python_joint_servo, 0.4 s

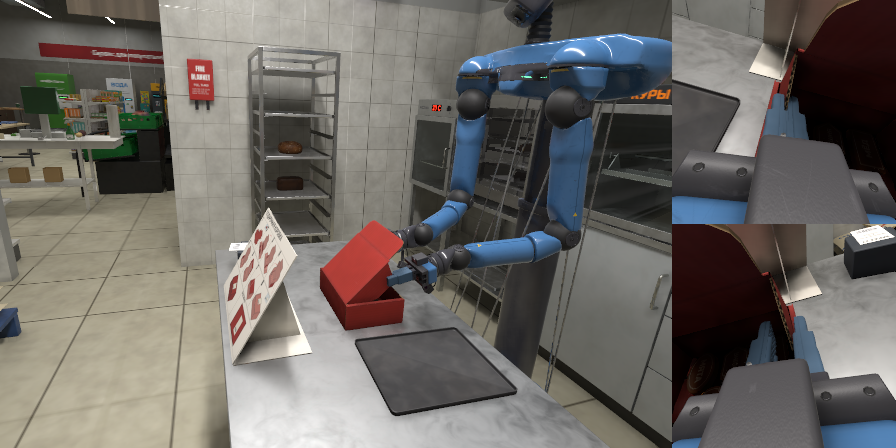R joints -35 -7 91 -79 -36 88, 549 -43 933, 98 -2 -19, -3 -100 -6, 22. L joints -11 -16 99 -73 -16 79, 543 188 933, 98 8 -19, 10 -99 6, 2. Torso joints 747. Base. Camera 975 1094 1398, -27 -92 -30, -96 27 4
right.servo_j([-0.614, -0.118, 1.586, -1.378, -0.631, 1.539])
right.gripper.move(0.022)
left.servo_j([-0.184, -0.271, 1.722, -1.274, -0.275, 1.380])
left.gripper.move(0.002)
torso.move(0.747)
base.move(0.000, 0.000, 0.000)

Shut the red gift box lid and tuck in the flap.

right.servo_j([-0.668, -0.254, 1.809, -1.155, -0.660, 1.185])
left.servo_j([-0.183, -0.270, 1.720, -1.270, -0.273, 1.379])
left.gripper.move(0.000)
